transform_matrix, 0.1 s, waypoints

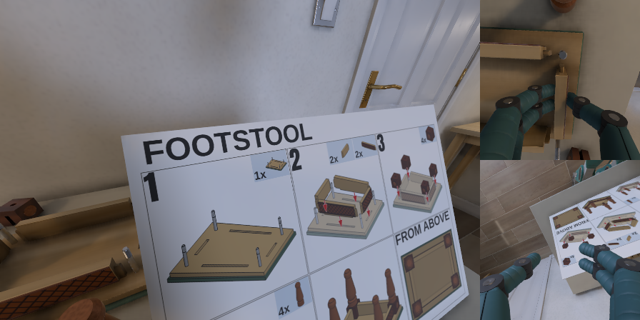R 354 -303 1112, 0 0 -100, 0 100 0, 51, tips 0 -35 145, 12 33 146, -12 33 146. L 316 399 821, 1 -1 -100, -37 93 -1, 9, tips 0 14 145, 12 -12 146, -12 -12 146. Base. Head 0 28. Camera 199 0 1067, 88 0 -47, 0 -100 0
right matrix: -1.000 0.001 0.001 0.354 0.001 1.000 -0.005 -0.303 -0.001 -0.005 -1.000 1.112; gripper: 0.051; thumb: 0.000 -0.035 0.145; index: 0.012 0.033 0.146; middle: -0.012 0.033 0.146
left matrix: -0.930 -0.368 0.006 0.316 -0.368 0.930 -0.012 0.399 -0.001 -0.013 -1.000 0.821; gripper: 0.009; thumb: 0.000 0.014 0.145; index: 0.012 -0.012 0.146; middle: -0.012 -0.012 0.146
base: 0.000 0.000 0.000
head: 0.001 0.489

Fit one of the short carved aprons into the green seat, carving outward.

right matrix: -1.000 0.000 0.000 0.355 0.000 1.000 0.000 -0.303 0.000 0.000 -1.000 1.112; thumb: 0.000 -0.036 0.145; index: 0.012 0.034 0.146; middle: -0.012 0.034 0.146
left matrix: -0.929 -0.371 -0.002 0.316 -0.371 0.929 0.003 0.399 0.000 0.004 -1.000 0.822; gripper: 0.013; thumb: 0.000 0.016 0.145; index: 0.012 -0.015 0.146; middle: -0.012 -0.015 0.146
